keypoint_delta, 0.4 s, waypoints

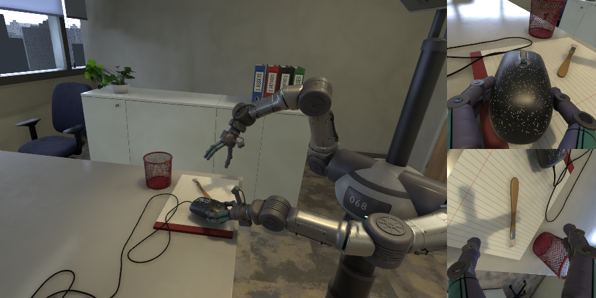R 2 355 758, -45 84 -30, -68 -54 -50, 83, tips 0 -48 96, 8 46 97, -8 46 97. L 7 418 581, -78 36 51, 55 0 84, 54, tips 0 33 96, 8 -30 97, -8 -33 97. Camera 469, 2 38 92, 100 -6 0

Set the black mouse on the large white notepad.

R495488519504502502498497497t500498500i500503499m500503499 L495521518483502479503499500t500476496i500518497m500523497
